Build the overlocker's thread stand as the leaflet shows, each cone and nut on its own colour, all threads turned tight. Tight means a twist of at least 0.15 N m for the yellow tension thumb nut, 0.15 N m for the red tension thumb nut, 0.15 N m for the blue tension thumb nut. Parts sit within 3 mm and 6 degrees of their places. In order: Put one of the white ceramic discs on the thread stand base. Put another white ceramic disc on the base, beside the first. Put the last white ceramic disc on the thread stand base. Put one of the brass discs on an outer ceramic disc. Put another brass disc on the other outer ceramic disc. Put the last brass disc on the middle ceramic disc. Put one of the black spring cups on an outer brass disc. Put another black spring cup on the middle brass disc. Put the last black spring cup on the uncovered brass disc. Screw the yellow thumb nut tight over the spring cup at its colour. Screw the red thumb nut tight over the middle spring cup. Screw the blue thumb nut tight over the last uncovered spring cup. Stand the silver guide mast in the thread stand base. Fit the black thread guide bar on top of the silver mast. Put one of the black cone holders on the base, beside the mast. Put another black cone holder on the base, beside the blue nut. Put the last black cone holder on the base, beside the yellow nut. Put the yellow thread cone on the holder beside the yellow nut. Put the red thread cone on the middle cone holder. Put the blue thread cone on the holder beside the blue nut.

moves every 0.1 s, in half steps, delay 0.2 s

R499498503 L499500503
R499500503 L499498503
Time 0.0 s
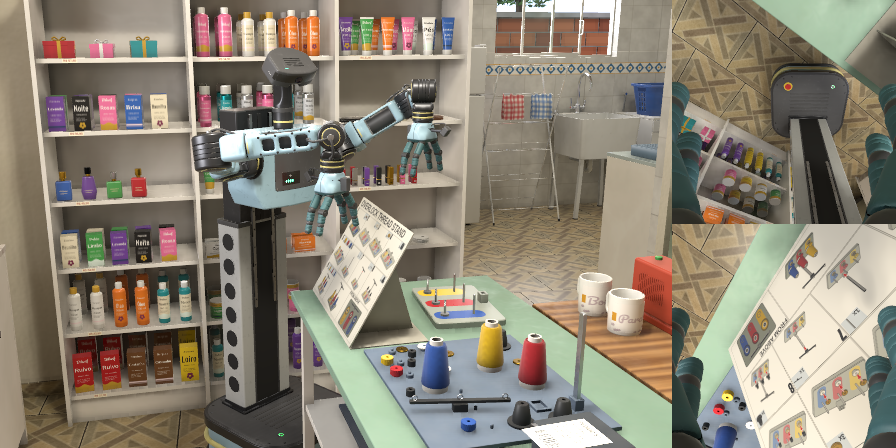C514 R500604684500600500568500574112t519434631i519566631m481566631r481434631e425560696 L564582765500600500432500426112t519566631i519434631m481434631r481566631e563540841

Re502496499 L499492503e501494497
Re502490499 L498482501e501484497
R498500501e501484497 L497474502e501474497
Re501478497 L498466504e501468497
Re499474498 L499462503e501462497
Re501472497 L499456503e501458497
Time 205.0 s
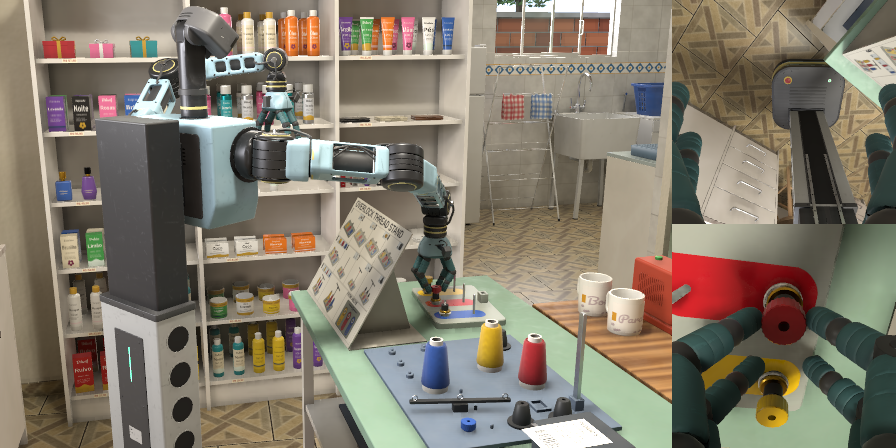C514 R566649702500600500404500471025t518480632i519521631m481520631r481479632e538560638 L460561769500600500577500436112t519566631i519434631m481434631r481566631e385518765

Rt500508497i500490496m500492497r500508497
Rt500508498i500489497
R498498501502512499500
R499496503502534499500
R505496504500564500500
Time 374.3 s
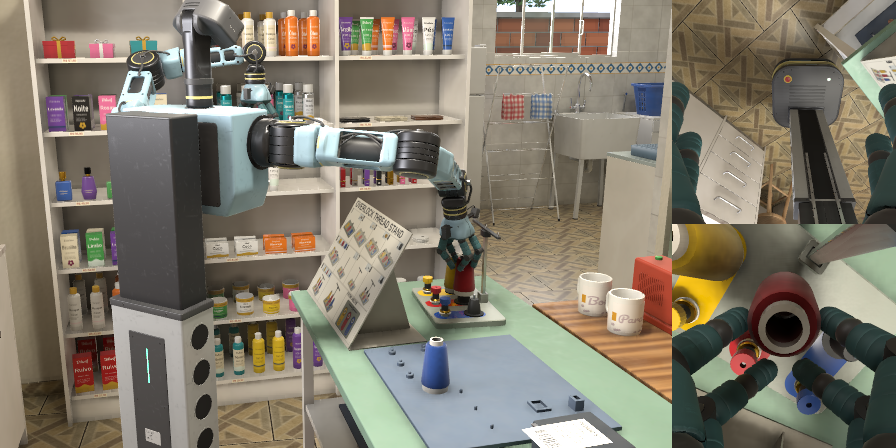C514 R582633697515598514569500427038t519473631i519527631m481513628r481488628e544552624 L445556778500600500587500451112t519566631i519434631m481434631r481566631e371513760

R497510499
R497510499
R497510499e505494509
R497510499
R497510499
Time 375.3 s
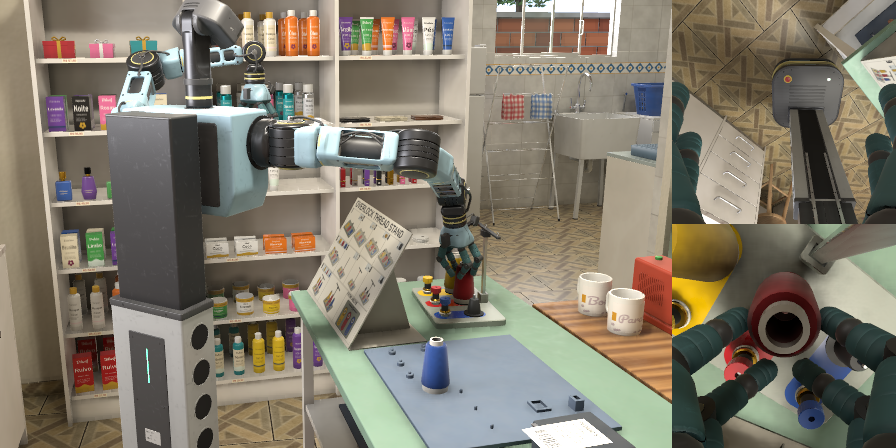C514 R582638697515598514569500427038t519473631i519527631m481513628r481488628e544552626 L444556778500600500587500451112t519566631i519434631m481434631r481566631e371513760

hold
hold
hold
hold
hold
Rt500505499i500492499
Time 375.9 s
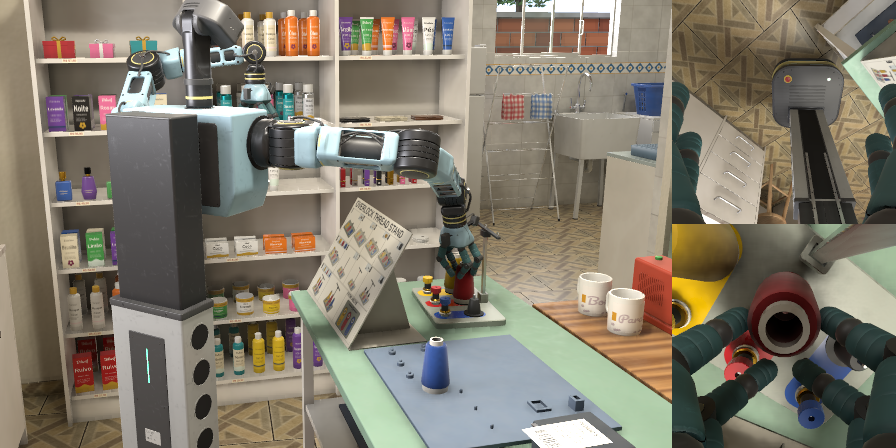C514 R582638697515598514569500427038t519473631i519527631m481513628r481488628e544552626 L445556778500600500587500451112t519566631i519434631m481434631r481566631e371513760

Rt500499500i500499500
Rt500498500i500502500m500502500r500498500
Rt500496500i500504500m500505501r500495501
Rt500492500i500508500m500515502r500485502
Rm500516503r500483503
Rt500498500i500502500m500514502r500485502
hold
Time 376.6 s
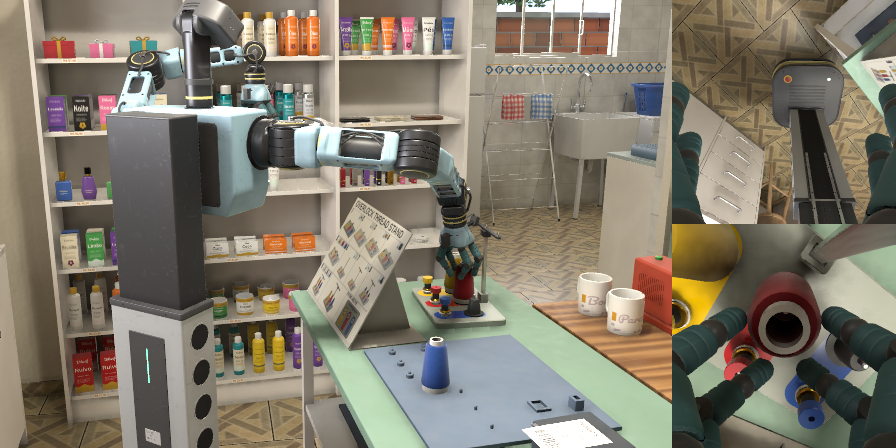C514 R582638697515598514569500427047t519468631i519532631m481518629r481483629e544552626 L445556778500600500587500451112t519566631i519434631m481434631r481566631e371513760

Rm500505501r500495501
hold
hold
Rr500499500
R497486499
R497466499
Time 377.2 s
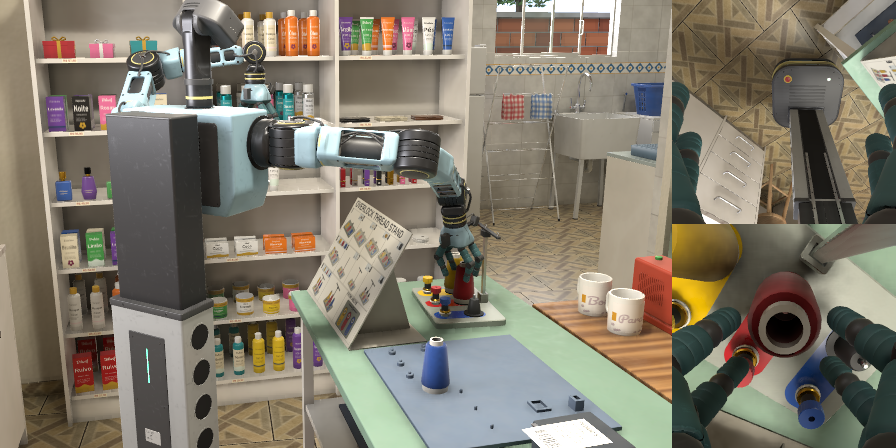C514 R582638697515598514569500427052t519466631i519534631m481533631r481467631e544552626 L445556778500600500587500451112t519566631i519434631m481434631r481566631e371513760

R494450482500494500500t500498500i500502500m500503500r500497500
R488442451500484500500
R481450419500474500500
R475468397500466500500
R472486384500460500500
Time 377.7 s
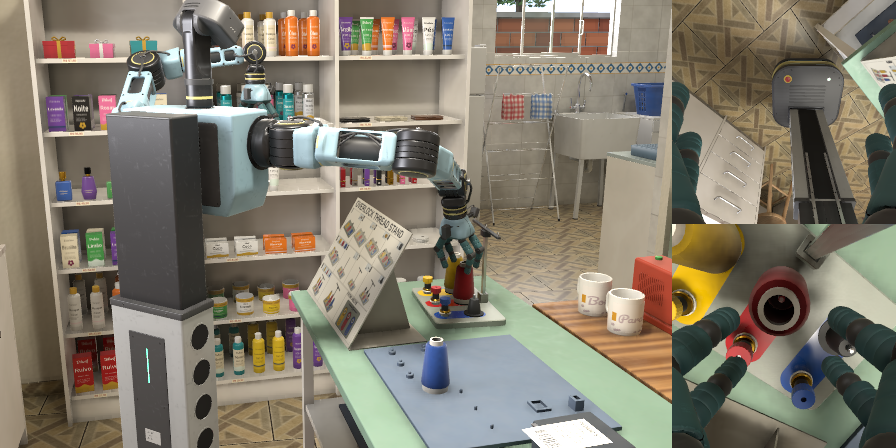C514 R581631694515598515571500430054t519465631i519535631m481535631r481465631e542551620 L445556778500600499587500451112t519566631i519434631m481434631r481566631e371513760

R471494378498456501500
R473494377498452501500e426510409
R471494378498450501500
R471496378498448501500
R470496376498448501500
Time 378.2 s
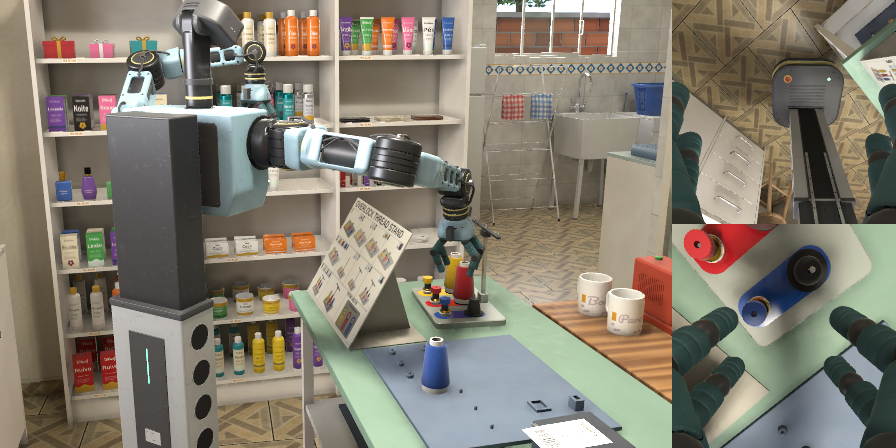C514 R576627671511598519588500452055t519464631i519536631m481536631r481464631e529552597 L445556778500600500587500451112t519566631i519434631m481434631r481566631e371513760

R472494375498446501500e426504448
R472494375498446501500
R471496378498444501500
R471496378498444501500
R473494377498444501500e445496476
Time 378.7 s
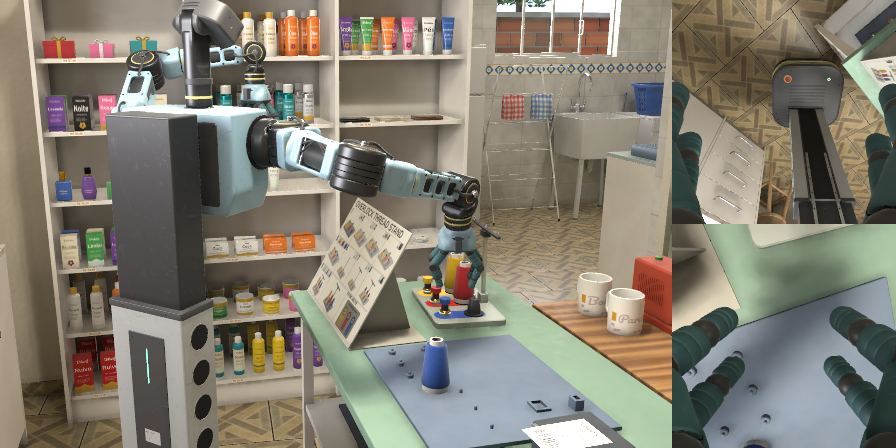C514 R569625641502598521600499495055t519464631i519536631m481536631r481464631e510553583 L445556778500600500587500451112t519566631i519434631m481434631r481566631e371513760

R472494375498446501500e447498480
R470494376498448501500e452500484
R470494376498450501500
R470496376498452501500
R472498375498456501500
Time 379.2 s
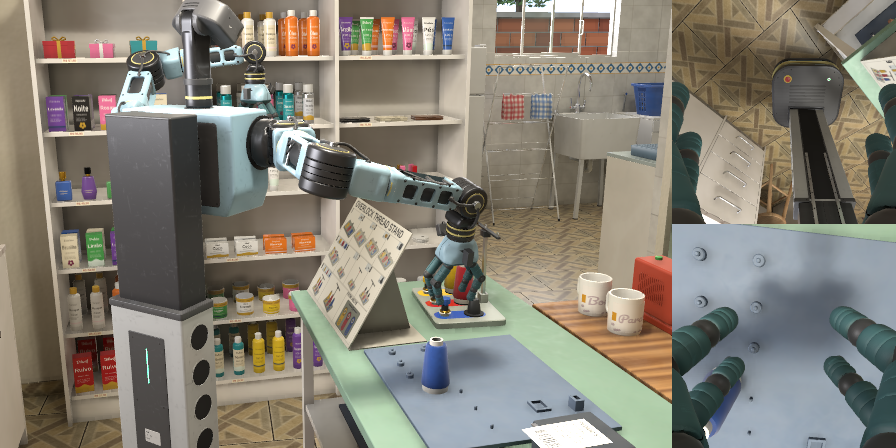C514 R564624616494598520594499534055t519464631i519536631m481536631r481464631e497552577 L445556778500600500587500451112t519566631i519434631m481434631r481566631e371513760

R472506380498460501500
R473518386498464501500
R476530407498470501500e502482499
R484538440498480501500e514474504
R491534468497488499500e518480503
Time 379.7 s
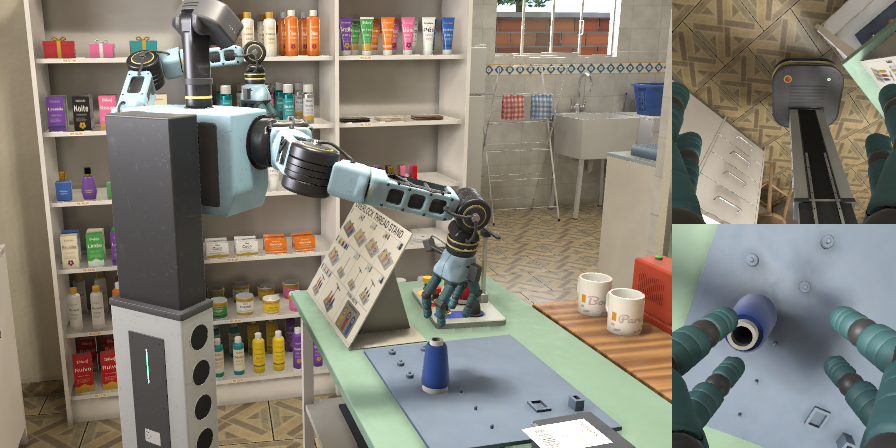C514 R557625586486598516575499566055t519464631i519536631m481536631r481464631e490551575 L445556778500600500587500451112t519566631i519434631m481434631r481566631e371513760

hold
hold
hold
hold
hold
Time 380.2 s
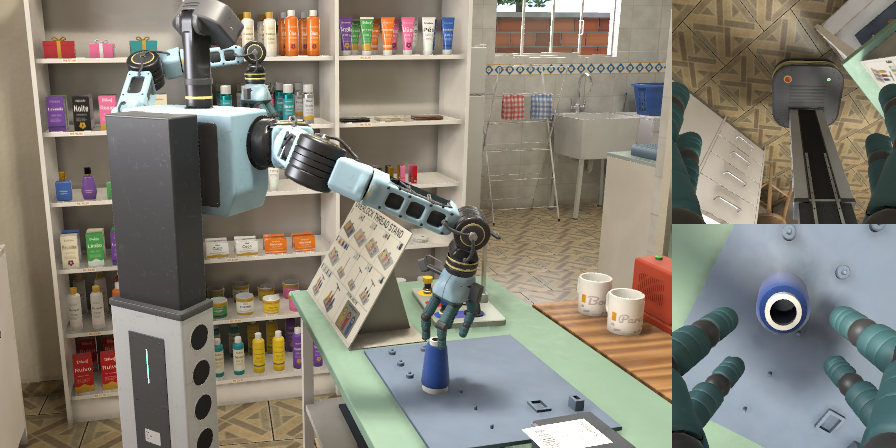C514 R555631578485598514568500573055t519464631i519536631m481536631r481464631e493548576 L445556778500600500587500451112t519566631i519434631m481434631r481566631e371513760

R497510499
R498522501e514498504
R497532499e519492505
R497534499
R497532499
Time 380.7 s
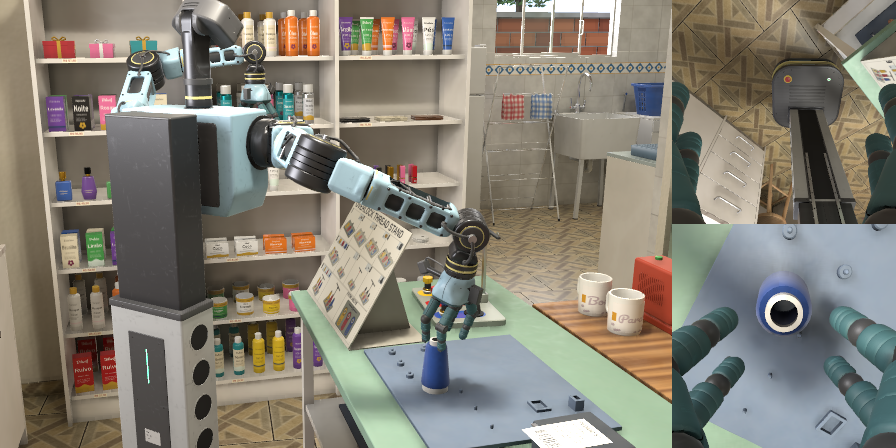C514 R555633578485598514568500573055t519464631i519536631m481536631r481464631e493548576 L445556778500600500587500451112t519566631i519434631m481434631r481566631e371513760

R497526499
R498518501
R497514502
R497508499
hold
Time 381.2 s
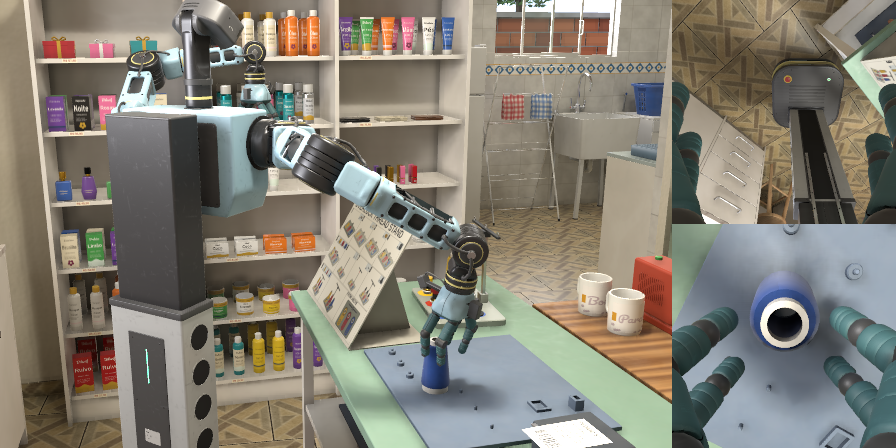C514 R555640578485598514568500573055t519464631i519536631m481536631r481464631e496549577 L445556778500600500587500451112t519566631i519434631m481434631r481566631e371513760

hold
hold
Rt500512500i500488500m500488500r500512500
hold
Rt500512500i500488500m500488500r500512500
Rt500501499i500497499m500498499r500502499
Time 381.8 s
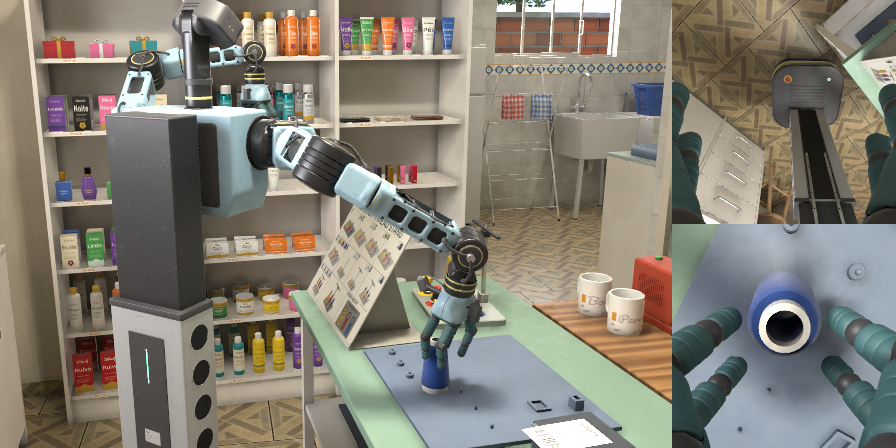C514 R555641578485598514568500573045t519470631i519531632m481531631r481469631e497550577 L445556778500600500587500451112t519566631i519434631m481434631r481566631e371513760

Rt500503498i500492497m500496498r500504498
Rt500507498i500486496m500492497r500508497
Rt500508498m500491497r500509497
Rt500511498i500486497m500491498r500509498
Ri500485497
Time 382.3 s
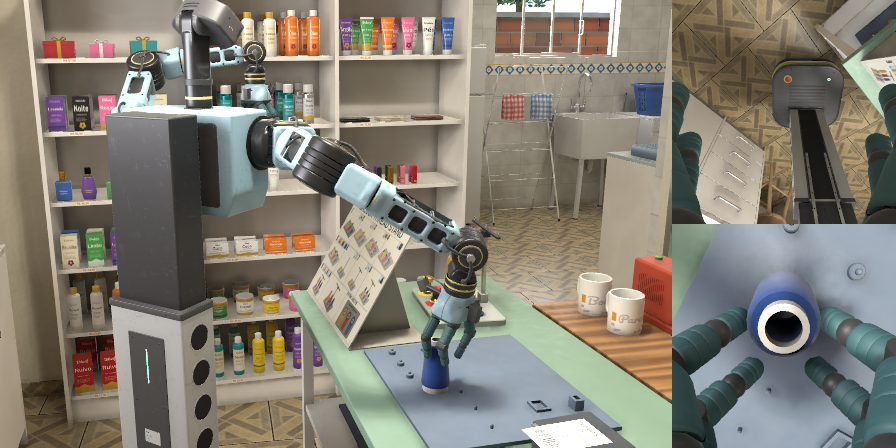C514 R555642578485598514568500573039t519473631i519528631m481520629r481480629e497550577 L445556778500600500587500451112t519566631i519434631m481434631r481566631e371513760

hold
Ri500484496r500501500
hold
R498492501500502500500
R499480503
R502462515500508500500
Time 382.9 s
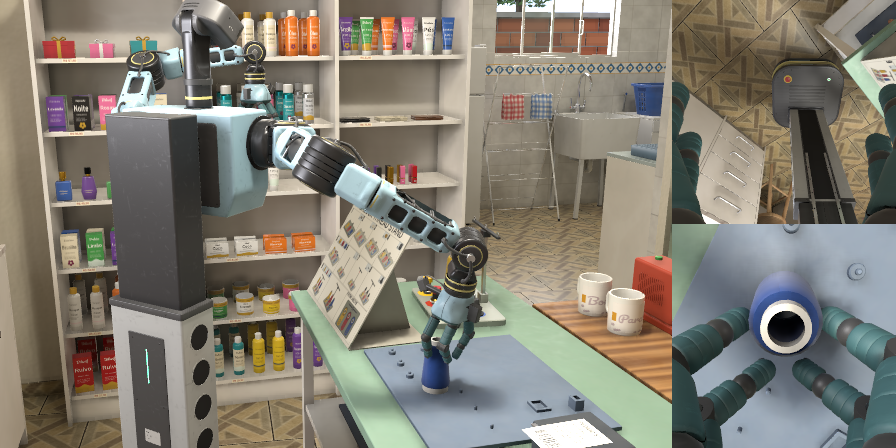C514 R555641578485598514568500573038t519474631i519528631m481513628r481486628e497550577 L445556778500600500587500451112t519566631i519434631m481434631r481566631e371513760

R509448539500516500500
R518446568500524500500
R526454593500532500500
R533466608503538501500
R534476614503542501500
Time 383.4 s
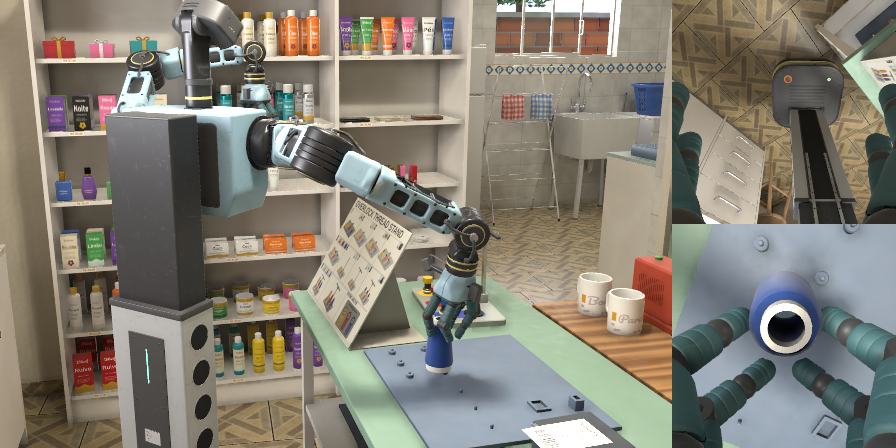C514 R557632587487598515576500565038t519474631i519528631m481513628r481486628e496545577 L444556778500600500587500451112t519566631i519434631m481434631r481566631e371513760

R536482618502546499500
R534484619502548499500
R534484619502550499500e543498519
R533484617502550499500e547504521
R533486617502550499500
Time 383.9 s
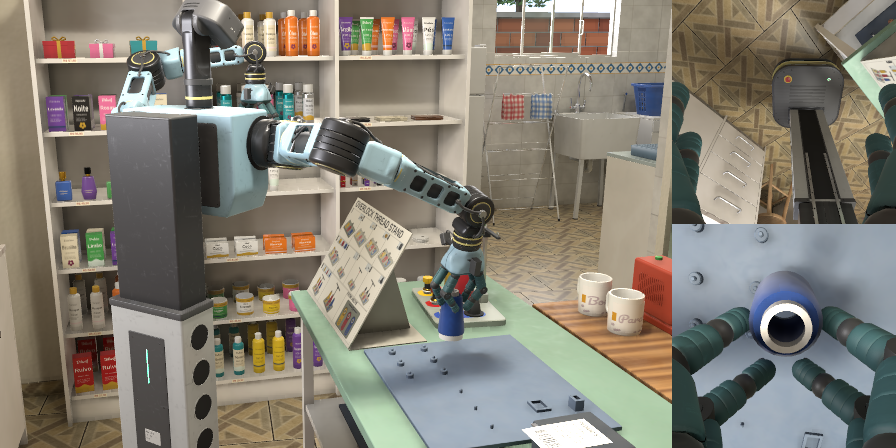C514 R566628613493598519594500535038t519474631i519528631m481513628r481486628e503541580 L445556778500600500587500451112t519566631i519434631m481434631r481566631e371513760

R534484619502550499500
R534486619502550499500
R534484619502550499500
R534486619502548499500
R534484619502544499500
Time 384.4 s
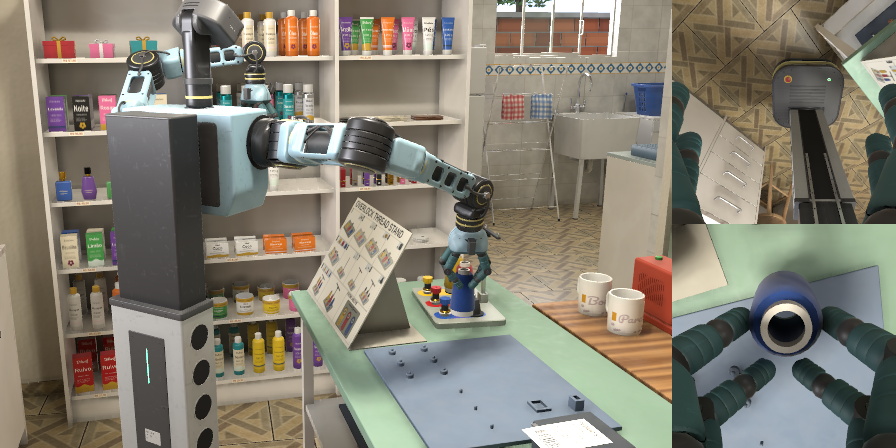C514 R575625641500598520600501495038t519474631i519528631m481513628r481486628e516542586 L445556778500600500587500451112t519566631i519434631m481434631r481566631e371513760

R533486617502540499500
R532488615501536497500
R528496597501528497500
R519506570501518497500
R510510538501510497500
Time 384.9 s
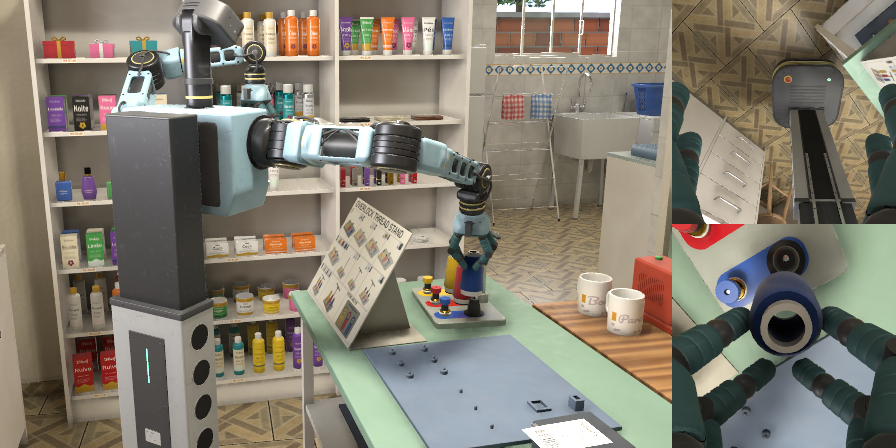C514 R584622667507598519593501464038t519474631i519528631m481513628r481486628e531545600 L445556778500600500587500451112t519566631i519434631m481434631r481566631e371513760

R502506515
hold
R499498498
R499498498502500499500
hold
